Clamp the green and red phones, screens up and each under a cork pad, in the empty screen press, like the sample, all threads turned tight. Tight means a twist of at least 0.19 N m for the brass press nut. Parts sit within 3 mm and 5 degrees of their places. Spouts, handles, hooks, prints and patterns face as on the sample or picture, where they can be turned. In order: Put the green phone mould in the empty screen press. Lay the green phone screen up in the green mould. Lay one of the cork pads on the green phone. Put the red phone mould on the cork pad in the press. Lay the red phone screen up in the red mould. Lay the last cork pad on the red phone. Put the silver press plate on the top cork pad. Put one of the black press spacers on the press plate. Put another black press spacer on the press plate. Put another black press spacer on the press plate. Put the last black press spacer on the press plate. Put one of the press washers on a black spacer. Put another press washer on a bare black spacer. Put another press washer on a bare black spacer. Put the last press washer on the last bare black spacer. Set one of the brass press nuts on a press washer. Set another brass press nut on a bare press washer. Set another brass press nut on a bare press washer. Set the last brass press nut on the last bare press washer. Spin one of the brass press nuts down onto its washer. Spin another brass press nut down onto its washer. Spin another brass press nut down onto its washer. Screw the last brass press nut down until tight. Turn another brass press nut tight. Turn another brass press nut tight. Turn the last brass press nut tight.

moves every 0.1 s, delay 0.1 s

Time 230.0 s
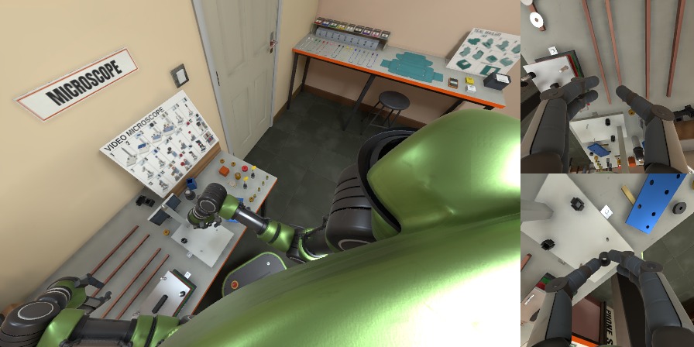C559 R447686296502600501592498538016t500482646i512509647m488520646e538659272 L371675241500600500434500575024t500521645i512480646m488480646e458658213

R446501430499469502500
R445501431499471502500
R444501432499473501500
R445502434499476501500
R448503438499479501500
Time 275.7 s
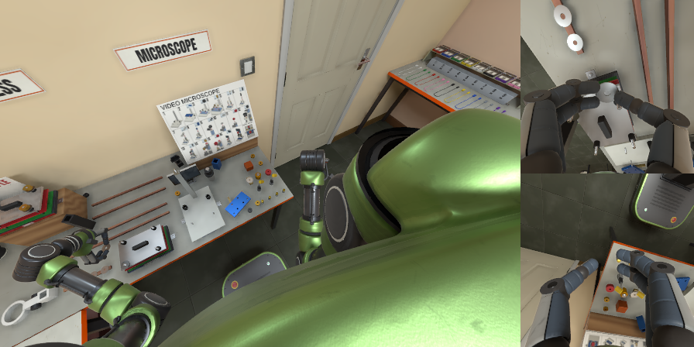C559 R557675346500600500437500422026t500478645i512521647m488521646e544658255 L346695278499600499495501600017t500517629i512483630m488483630e423655226

L518508515
hold
hold
hold
hold
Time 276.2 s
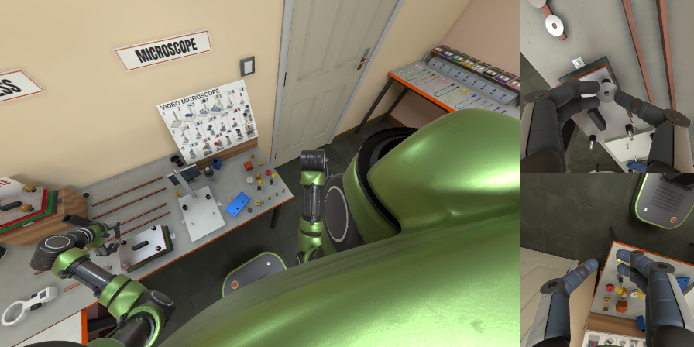C559 R557675346500600500437500422026t500478645i512521647m488521646e544658255 L351697284500600500502500600017t500517629i512483630m488483630e426656226

hold
L501500499
L502500499
L504501499
L505501499
L504502499
L503503499
L501505499
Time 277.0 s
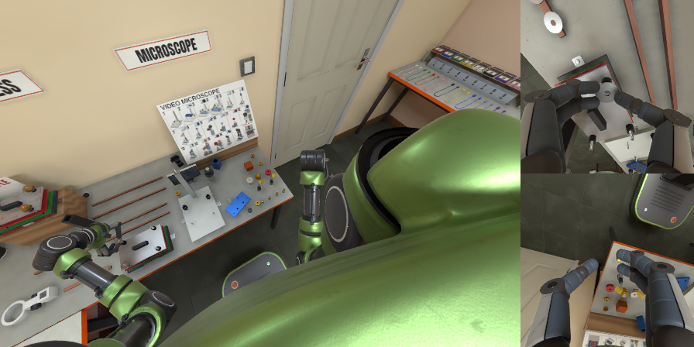C559 R557675346500600500437500422026t500478645i512521647m488521646e544658255 L353697284500600500502500600017t500517629i512483630m488483630e427656226

L501506499
L501507499
L501507499
L501507499
L500507500
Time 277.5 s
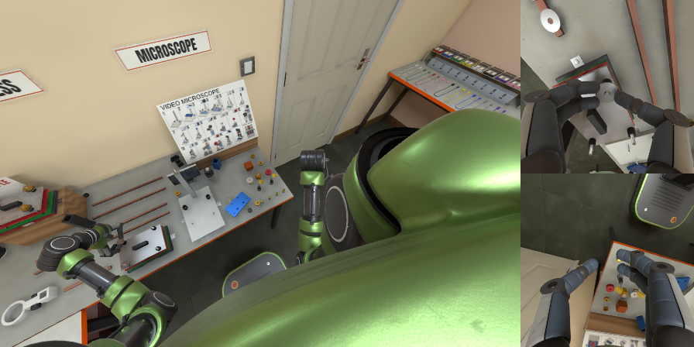C559 R557675346500600500437500422026t500478645i512521647m488521646e544658255 L353700284500600500502500600017t500517629i512483630m488483630e428656226

L500507500
L501507500
L501505499
L501503499
hold
